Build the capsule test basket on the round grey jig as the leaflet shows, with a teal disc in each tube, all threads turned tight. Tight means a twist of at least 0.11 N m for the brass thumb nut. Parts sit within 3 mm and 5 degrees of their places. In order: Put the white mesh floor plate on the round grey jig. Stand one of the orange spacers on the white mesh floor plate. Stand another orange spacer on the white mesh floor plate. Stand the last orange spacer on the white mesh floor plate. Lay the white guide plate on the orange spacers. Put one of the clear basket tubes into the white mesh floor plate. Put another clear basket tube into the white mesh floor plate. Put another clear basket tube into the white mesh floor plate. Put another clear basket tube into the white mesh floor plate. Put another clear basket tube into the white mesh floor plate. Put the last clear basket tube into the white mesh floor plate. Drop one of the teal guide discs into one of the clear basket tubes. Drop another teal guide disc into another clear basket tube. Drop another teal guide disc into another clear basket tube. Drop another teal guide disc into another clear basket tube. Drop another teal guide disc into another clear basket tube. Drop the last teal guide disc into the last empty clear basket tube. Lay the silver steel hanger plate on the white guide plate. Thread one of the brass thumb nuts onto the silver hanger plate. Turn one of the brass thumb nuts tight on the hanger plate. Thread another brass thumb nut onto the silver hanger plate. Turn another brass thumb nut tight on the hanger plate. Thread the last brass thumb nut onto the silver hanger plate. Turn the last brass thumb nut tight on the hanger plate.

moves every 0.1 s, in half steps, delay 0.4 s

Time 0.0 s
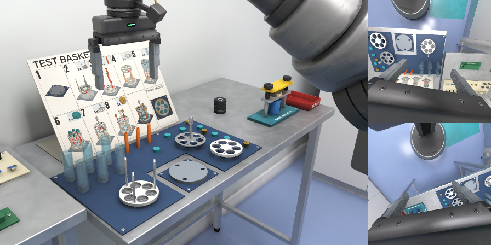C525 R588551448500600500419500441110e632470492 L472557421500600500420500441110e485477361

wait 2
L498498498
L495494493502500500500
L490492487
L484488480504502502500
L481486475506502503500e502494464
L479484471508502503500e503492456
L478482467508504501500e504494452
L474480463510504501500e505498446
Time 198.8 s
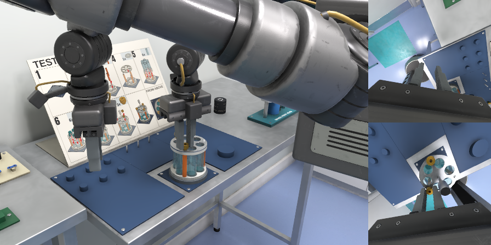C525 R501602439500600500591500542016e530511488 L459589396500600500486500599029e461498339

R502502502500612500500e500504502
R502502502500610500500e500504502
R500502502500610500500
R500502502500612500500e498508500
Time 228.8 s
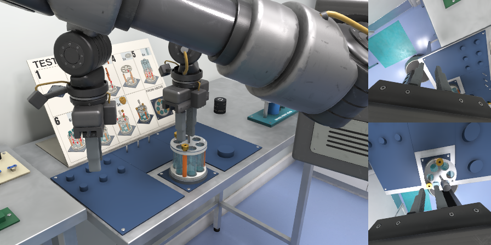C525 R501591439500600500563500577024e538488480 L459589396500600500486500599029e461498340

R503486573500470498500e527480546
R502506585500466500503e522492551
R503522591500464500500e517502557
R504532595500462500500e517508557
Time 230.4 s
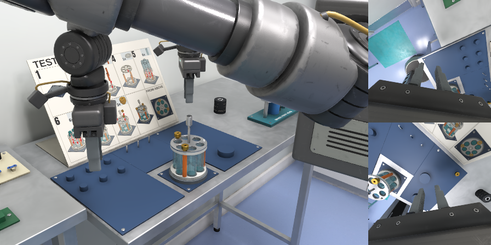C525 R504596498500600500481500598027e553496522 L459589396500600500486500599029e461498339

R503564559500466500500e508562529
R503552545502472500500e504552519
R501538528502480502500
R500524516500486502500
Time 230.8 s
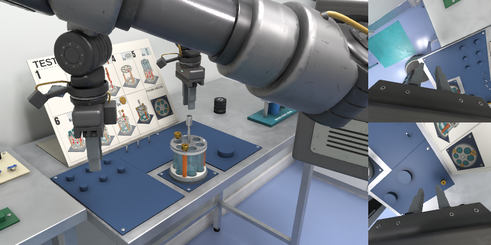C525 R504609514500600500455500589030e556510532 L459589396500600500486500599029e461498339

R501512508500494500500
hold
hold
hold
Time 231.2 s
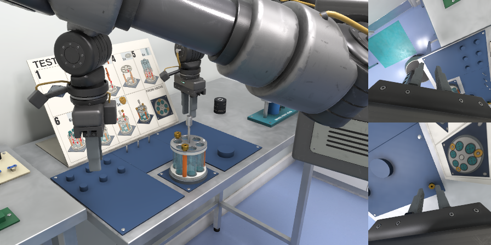C525 R504618522500600500440500580030e556517534 L459589396500600500486500599029e461498339

hold
R500500498
R498500498
hold
hold
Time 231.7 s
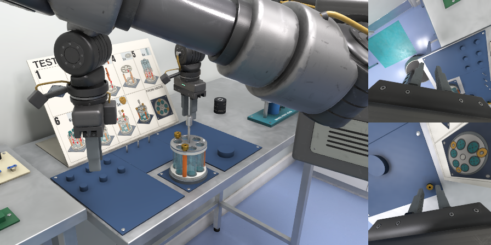C525 R505620523500600500438500579030e556518534 L459589396500600500486500599029e461498339

hold
R500512500
R500524502
R502528502
R500524502
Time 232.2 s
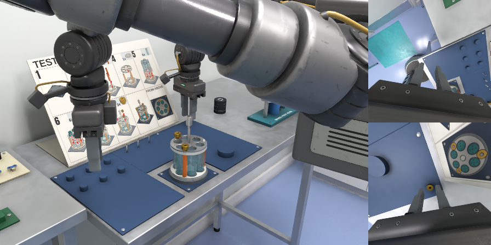C525 R504620523500600500438500579030e556518534 L459589396500600500486500599029e461498340

hold
R500504500
hold
R500500498500500500482
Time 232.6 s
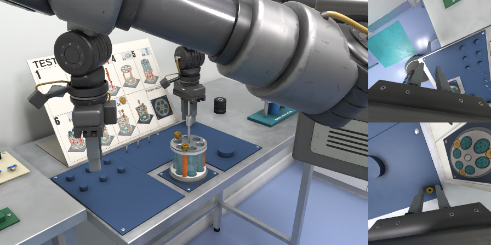C525 R504624523500600500438500579030e555520534 L459589396500600500486500599029e461498339

hold
R500500500
hold
hold
hold
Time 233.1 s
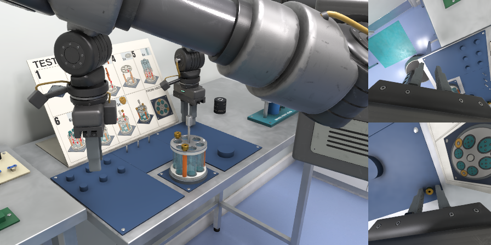C525 R504625523500600500438500579029e555522534 L459589396500600500486500599029e461498339

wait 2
R501484494500494500500
R501468488500490500500
R503452476500482500500
R507444463500478500500
R507438442500470500500
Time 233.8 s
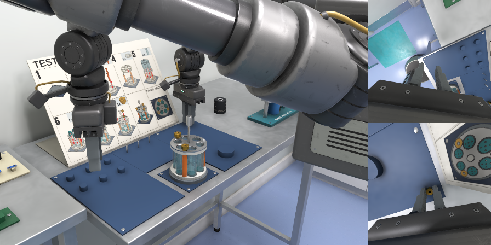C525 R504625523500600500438500579017e555522534 L459589396500600500486500599029e461498339

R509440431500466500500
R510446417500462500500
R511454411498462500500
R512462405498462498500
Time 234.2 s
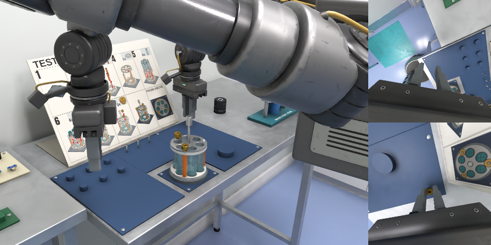C525 R505617519500600500430500571017e556515533 L459589396500600500486500599029e461498339

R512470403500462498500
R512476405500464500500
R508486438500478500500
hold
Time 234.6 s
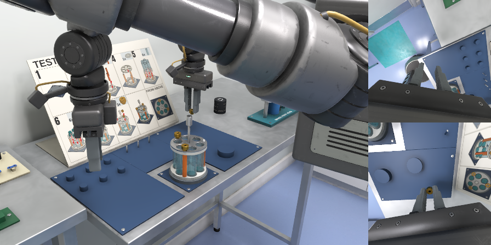C525 R507605500499600500413500549012e553504527 L459589396500600500486500599029e461498340

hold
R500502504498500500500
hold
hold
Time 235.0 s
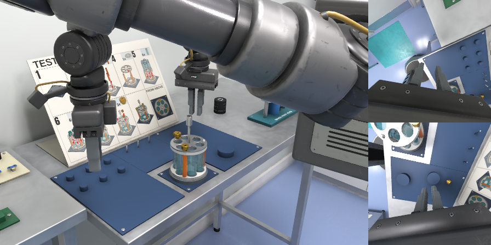C525 R509601485500600501405500531012e550501521 L459589396500600500486500599029e461498340

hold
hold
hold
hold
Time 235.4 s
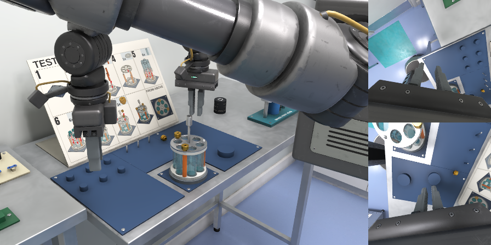C525 R509601486500600500405500531012e550501521 L459589396500600500486500599029e461498340

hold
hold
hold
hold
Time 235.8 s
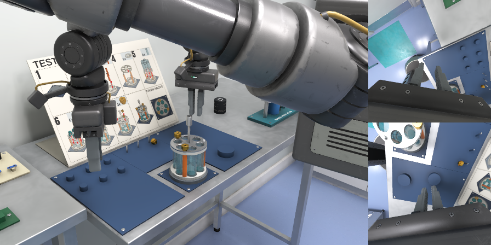C525 R509601485500600500405500531012e550501521 L459589396500600500486500599029e461498339

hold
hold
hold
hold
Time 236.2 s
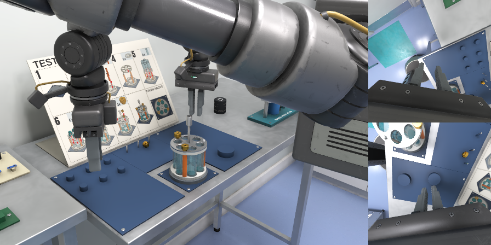C525 R509601485500600500405500531012e550501521 L459589396500600500486500599029e461498339

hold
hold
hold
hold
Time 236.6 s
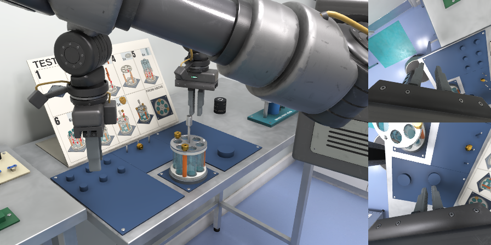C525 R509601486500600500405500531012e550501521 L459589396500600500486500599029e461498339

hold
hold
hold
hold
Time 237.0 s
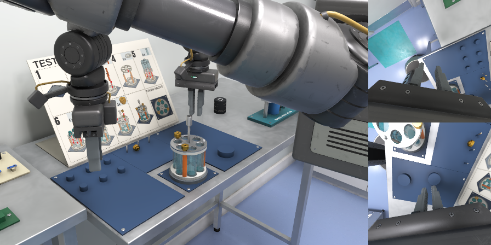C525 R509601486500600500405500531012e550501521 L459589396500600500486500599029e461498339

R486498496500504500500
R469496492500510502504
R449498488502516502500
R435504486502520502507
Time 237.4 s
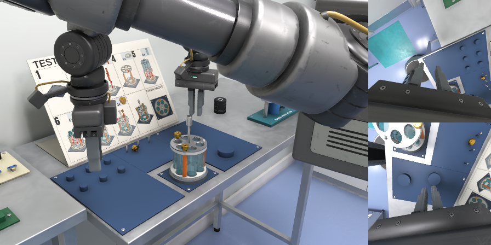C525 R509601485500600500405500531012e550501521 L459589396500600500486500599029e461498339

R421510484502524502500
R411516483502528502503
R408526480501530504500
R410534481501530504503
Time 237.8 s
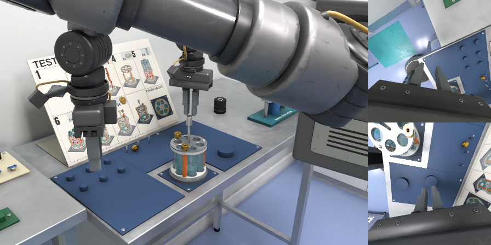C525 R503600484499600500407499537014e547502518 L459589396500600500486500599029e461498340

R415544483503530504500
R421552484503528504500
R435552488504524502500
R451544490502520502500
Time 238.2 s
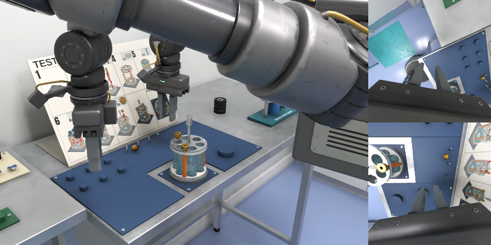C525 R484605480498600501417498555025e535511502 L459589396500600500486500599029e461498340

R467532494502516502500
R480522498502510502503
R490512499
hold
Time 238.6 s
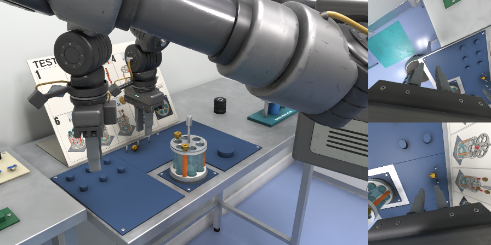C525 R470614477497600504428496569025e528524487 L459589396500600500486500599029e461498340

R500500500500500502500
hold
hold
hold
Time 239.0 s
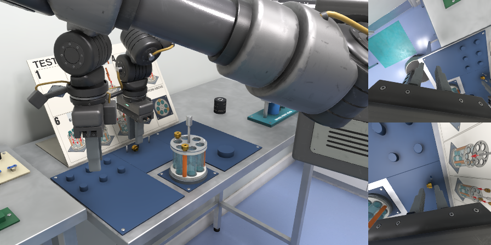C525 R466618476497600504433495574028e527528482 L459589396500600500486500599029e461498340

hold
R500514500495504495500
R500528502491508491500
R500538500491506493500
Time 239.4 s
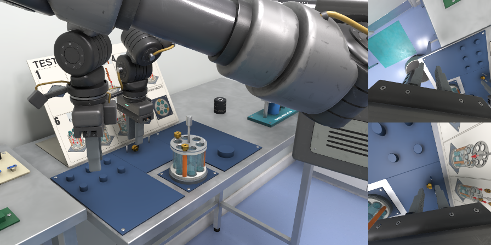C525 R466618477496600504433494574028e527527483 L459589396500600500486500599029e461498339

R500534500496502498500
R502524500
hold
hold
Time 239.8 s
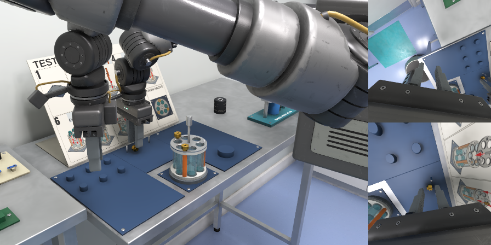C525 R466623477500600500435500576028e526533479 L459589396500600500486500599029e461498339

R500498502500500500481
hold
hold
R500500500
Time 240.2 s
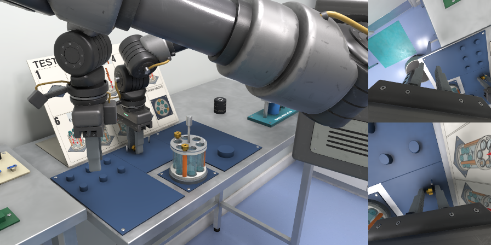C525 R466626477500600499435501576028e526536479 L459589396500600500486500599029e461498339

hold
R500500500500500500495
hold
hold
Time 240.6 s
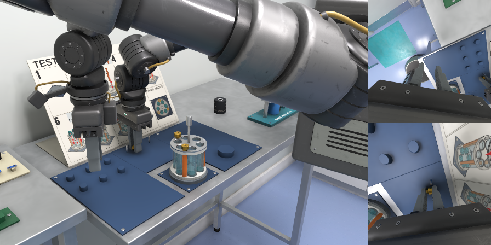C525 R466626477501600499435501576014e526536478 L459589396500600500486500599029e461498339

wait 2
R502490498500496500500
R504478499500490500500
R508468501500484500500
R514466502500478500500
R522466501500470500500
R530470502500464500500e512460548
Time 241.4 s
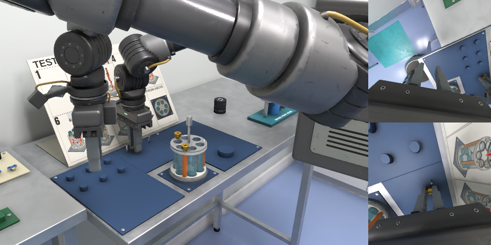C525 R466624477501600500434501575014e526535479 L459589396500600500486500599029e461498339

R538480501500462500500e515468554
R542490501500462500500
R544498501500460500500
R546504500498460498500
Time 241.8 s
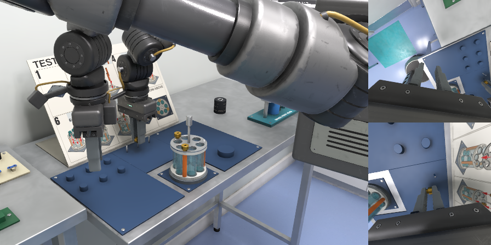C525 R470617477500600500420500560014e528525487 L459589396500600500486500599029e461498339

R544512499498460498500
R542516501500460500500
R540522501500460500500
R538524501500462500500
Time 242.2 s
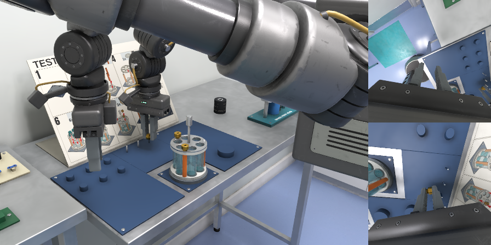C525 R478616477500600500407500536014e531520497 L459589396500600500486500599029e461498339

R532524502500466500500
R524520501500472500500
R516516500500480500500
R510512499500488500500
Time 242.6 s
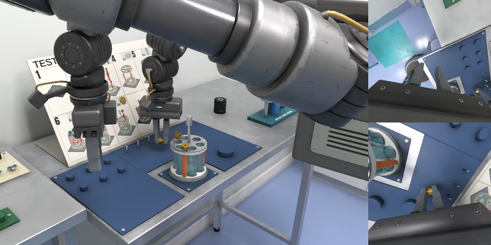C525 R486620477500600500400500509014e534519502 L459589396500600500486500599029e461498339

R504508500
R502506500500498500500
R500506502
R500506500
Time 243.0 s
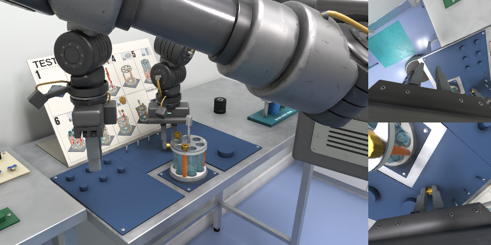C525 R490624477500600500400500494014e534519504 L459589396500600500486500599029e461498340

hold
hold
hold
R500500500500500500517
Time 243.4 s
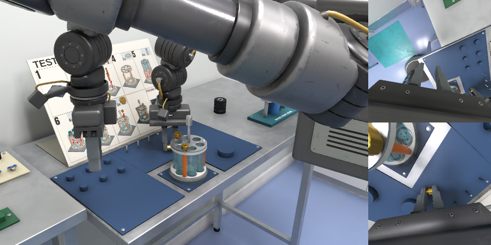C525 R490625477500600500400500493014e534520504 L459589396500600500486500599029e461498340

hold
hold
hold
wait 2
R502494500
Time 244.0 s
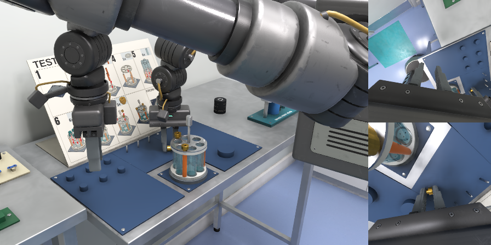C525 R490626477500600500400500493031e534520504 L459589396500600500486500599029e461498340

R502484500500498500500
R500474502500496500500
R500474500500496500500
R500476500500496500500
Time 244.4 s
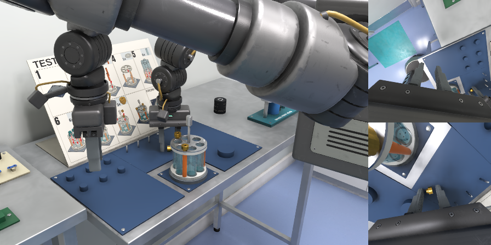C525 R490626477500600500400500493031e534520504 L459589396500600500486500599029e461498340

R500480500500496500500
R500486500
hold
hold
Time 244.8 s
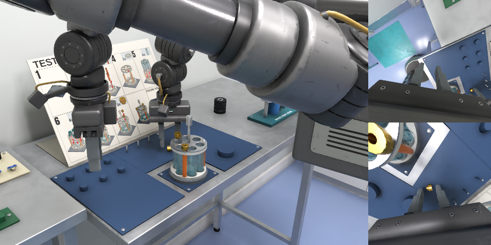C525 R490621477500600500400500490031e535516504 L459589396500600500486500599029e461498340

hold
R505484505 L508498517500500496500
R513468510 L514498536501502492500
R524452519 L523500559501502488500
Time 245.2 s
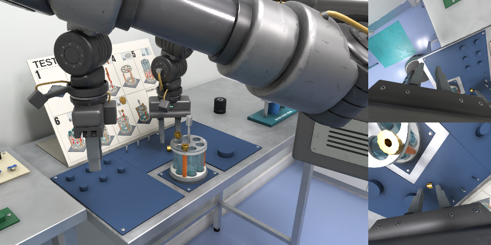C525 R490619477500600500401500489031e535515504 L459589396500600500486500599029e461498340

R537446529 L529504574502502486500
R547440540 L537508591502502482500
R557438545 L540512602502504480500e493512592
R566442553 L541518608503504478500e496518598
R573448557 L543522608503504478500e498526598
